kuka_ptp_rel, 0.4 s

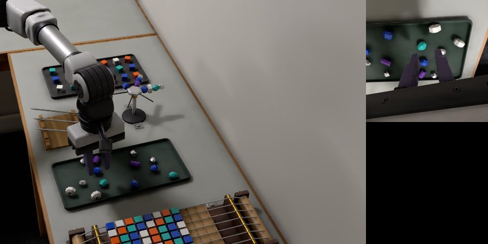R joints -40 88 94 124 94 88 4, 613 -148 67, 0 0 -100, -100 -5 0, 28. Torso joints 640. Base. Camera 279 -969 930, 43 64 -64, 86 -50 7

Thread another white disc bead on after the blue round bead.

PTP_REL {A1 3.73, A2 -1.32, A3 2.76, A4 1.14, A5 2.88, A6 -1.19, A7 -3.41}
